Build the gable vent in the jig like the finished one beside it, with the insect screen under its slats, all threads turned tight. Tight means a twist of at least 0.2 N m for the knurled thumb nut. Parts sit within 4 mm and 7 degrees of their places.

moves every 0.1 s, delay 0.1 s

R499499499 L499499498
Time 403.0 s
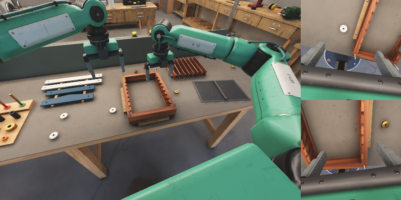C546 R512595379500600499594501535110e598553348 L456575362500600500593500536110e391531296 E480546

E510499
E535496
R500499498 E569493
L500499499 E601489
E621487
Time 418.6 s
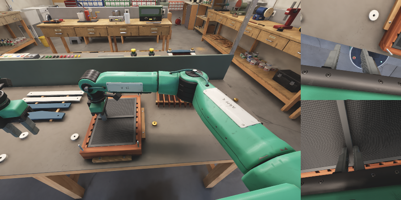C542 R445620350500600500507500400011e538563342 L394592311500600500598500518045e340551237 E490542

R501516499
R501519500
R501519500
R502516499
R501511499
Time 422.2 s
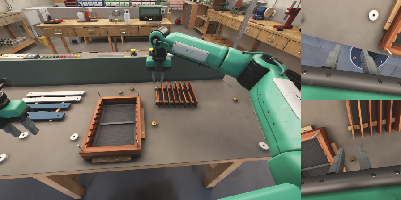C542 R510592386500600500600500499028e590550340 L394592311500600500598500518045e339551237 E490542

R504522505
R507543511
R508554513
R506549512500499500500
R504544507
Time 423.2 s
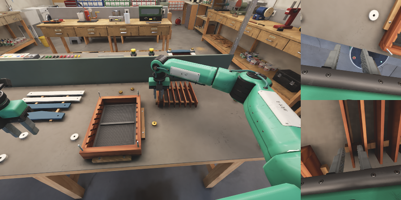C542 R513623392500600500600500500028e590565340 L394592311500600500598500518045e339551237 E490542

hold
hold
hold
R501499499500500501472
hold
R501499499500500500500
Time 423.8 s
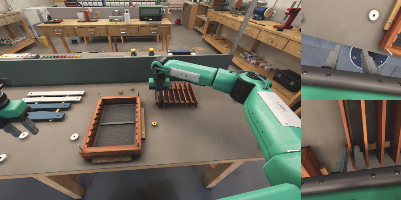C542 R513624392500600500600500500006e590566340 L394592311500600500598500518045e340551237 E490542

hold
R501491499
R501478499
R499463498501499500500
R496452495502497499500
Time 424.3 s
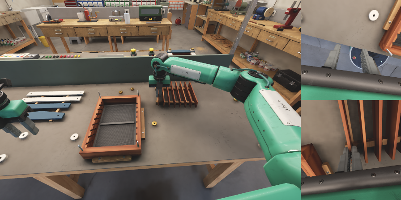C542 R513618392500600500600500500005e590564340 L394592311500600500598500518045e339551237 E490542

R491453491504490496500
R485467487508480492500
R479481483510474490500
R476488480512472489500
R475492480512472489500
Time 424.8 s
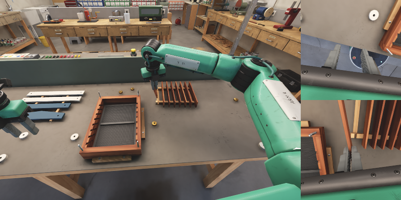C542 R505601386509599514595487529005e586553342 L394592311500600500598500518045e340551237 E490542

R477494483512472489500
R478496484511471489500
R478496483511472489500
R477497482512472489500
R477497484512472489500
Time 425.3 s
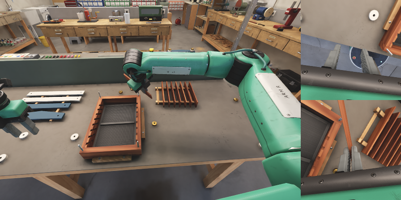C542 R493599377514590541564460566005e577546343 L394592311500600500598500518045e340551237 E490542

R476497483512471489500
R473497481512471489500
R472498479512472489500
R473499480511472489500
R478505485509476491500
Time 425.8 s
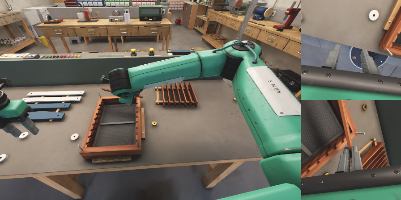C542 R479598368503576564515436575005e568540343 L394592311500600500598500518045e340551237 E490542

R484513491506484494500
R491522498503493498500
R497529503
R501525505501499500500
R501512502
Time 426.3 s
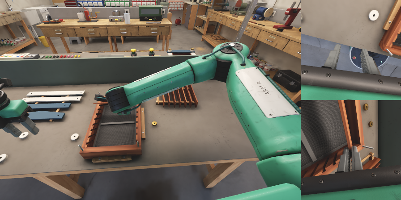C542 R472609366495571570495430571005e562542344 L394592311500600500598500518045e340551237 E490542

R501502499
hold
hold
R501502504499500502500e502500500
R501505508499499504500e505500500
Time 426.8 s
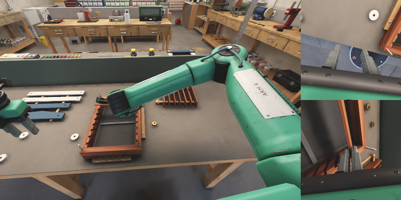C542 R472611367494571570495430571005e562543344 L394592311500600500598500518045e340551237 E490542

R501506508e503497500
R501506506e497494499
R501504502500501501500
R502503499500502502500
R503502500500502502500
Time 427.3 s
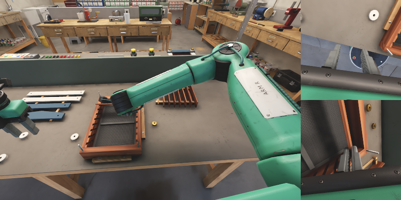C542 R472614370492571570498430571005e562542344 L394592311500600500598500518045e340551237 E490542

R504503502
R503503502500498498500
R501503500500497496500
R500502501500498496500
R500502502500500498500
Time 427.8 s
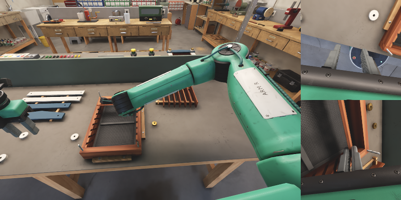C542 R473616371493571570495430571005e562542344 L394592311500600500598500518045e340551237 E490542

R500505504500501499500
R500507507500501500500
R500508509500501500500
R500509510
R500510510
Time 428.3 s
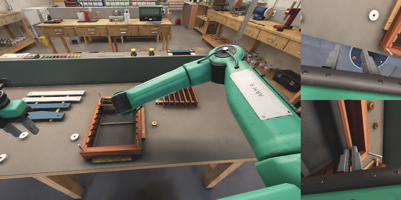C542 R472619374495571570495430571005e561544344 L394592311500600500598500518045e340551237 E490542

R500510510
R501506506
hold
R501499499
hold
R501499499500500500510
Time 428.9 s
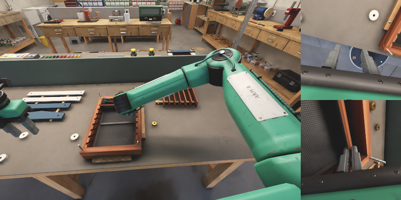C542 R472623378495571570495430571005e560547344 L394592311500600500598500518045e340551237 E490542

R501499499500500500508
hold
hold
R501496497
R502484488
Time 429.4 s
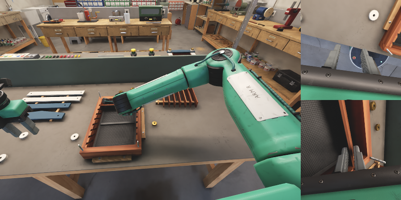C542 R472623378495571570495430571013e560547344 L394592311500600500598500518045e340551237 E490542

R503469479
R507456480
R511452488499502501503
R516463497495511504500
R521479503491521508504
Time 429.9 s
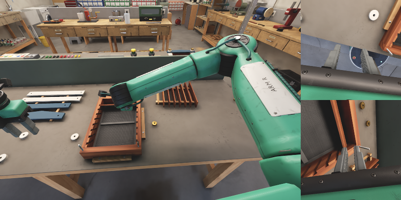C542 R475605371495572569498431572016e564536343 L394592311500600500598500518045e340551238 E490542

R525490507489526510500
R528494508489527510500e517509501
R529494509489527510500e518511501
R529494509489526510505
R529494509490526510500
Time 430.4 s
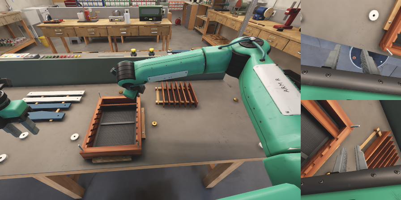C542 R488600375511585552544449574023e572537342 L394592311500600500598500518045e340551237 E490542

R529494509490527510500
R529494509489527511500
R528494509489526511503
R528494509489526510500
R527493508489526510500
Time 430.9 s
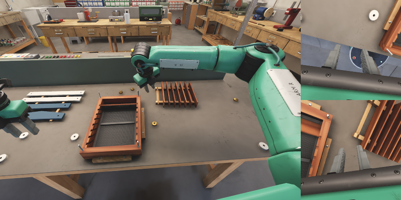C542 R503597380513596525585476548026e585542341 L394592311500600500598500518045e339551237 E490542

R527493508489527510500
R527493509490526510500
R527493510490526510500
R525493509490525510500
R516495505493516506500
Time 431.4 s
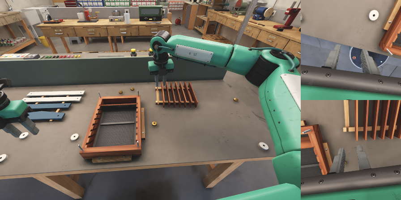C542 R515594385503600504600496509026e594545339 L394592311500600500598500518045e339551237 E490542

hold
hold
hold
hold
hold
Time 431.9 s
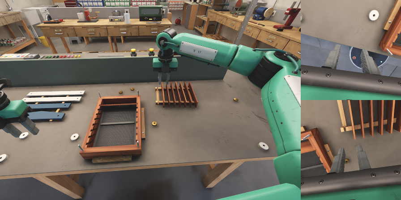C542 R518593386500600499600500500026e597546338 L394592311500600500598500518045e340551237 E490542

R504521505
R507542511
R509553513
R507549512501501501500e498521502
R505542507
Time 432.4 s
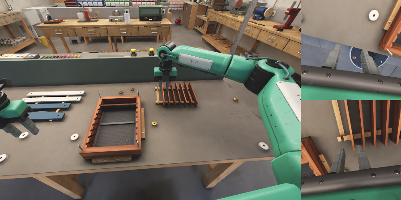C542 R520610390500600499600500500026e596553338 L394592311500600500598500518045e339551237 E490542

R503534503501500500500
R502525500
R500516499
R501507499
hold
